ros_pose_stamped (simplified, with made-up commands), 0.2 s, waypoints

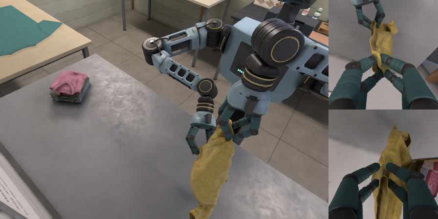R 499 14 195, 73 46 -51, -60 79 -15, 9, tips 19 -13 131, 19 12 131, -19 12 131, -19 -15 131. L 531 74 401, 16 6 -98, -38 92 -1, 0, tips 19 -2 128, 19 -10 133, -19 -4 131, -19 9 130. Base. Camera 883 108 787, -56 -38 -74, -64 77 9
right_pose: {position: {x: 0.4992, y: 0.0136, z: 0.1947}, orientation: {x: -0.314, y: 0.812, z: 0.094, w: 0.484}}
right_gripper: {position: 0.0094}
right_thumb: {thumb_x: 0.0189, thumb_y: -0.0132, thumb_z: 0.1312}
right_index: {index_x: 0.0186, index_y: 0.0124, index_z: 0.1313}
right_middle: {middle_x: -0.0186, middle_y: 0.0121, middle_z: 0.1314}
right_ring: {ring_x: -0.0186, ring_y: -0.0147, ring_z: 0.1312}
left_pose: {position: {x: 0.5309, y: 0.0740, z: 0.4009}, orientation: {x: -0.195, y: 0.977, z: 0.011, w: 0.086}}
left_gripper: {position: 0.0000}
left_thumb: {thumb_x: 0.0191, thumb_y: -0.0016, thumb_z: 0.1281}
left_index: {index_x: 0.0186, index_y: -0.0101, index_z: 0.1327}
left_middle: {middle_x: -0.0186, middle_y: -0.0041, middle_z: 0.1312}
left_ring: {ring_x: -0.0186, ring_y: 0.0085, ring_z: 0.1303}
base: {forward: 0.0000, left: 0.0000, turn_left: 0.000}

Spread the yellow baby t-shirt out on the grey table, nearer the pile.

right_pose: {position: {x: 0.4986, y: 0.0137, z: 0.1952}, orientation: {x: -0.311, y: 0.812, z: 0.096, w: 0.484}}
right_gripper: {position: 0.0000}
right_thumb: {thumb_x: 0.0189, thumb_y: -0.0082, thumb_z: 0.1312}
right_index: {index_x: 0.0186, index_y: 0.0064, index_z: 0.1313}
right_middle: {middle_x: -0.0186, middle_y: 0.0061, middle_z: 0.1313}
right_ring: {ring_x: -0.0186, ring_y: -0.0097, ring_z: 0.1312}
left_pose: {position: {x: 0.5318, y: 0.0740, z: 0.4013}, orientation: {x: -0.191, y: 0.978, z: 0.012, w: 0.087}}
left_thumb: {thumb_x: 0.0182, thumb_y: -0.0354, thumb_z: 0.0973}
left_index: {index_x: 0.0186, index_y: 0.0420, index_z: 0.0717}
left_middle: {middle_x: -0.0186, middle_y: 0.0426, middle_z: 0.0735}
left_ring: {ring_x: -0.0186, ring_y: -0.0391, ring_z: 0.0768}
base: {forward: 0.0000, left: -0.0002, turn_left: 0.000}
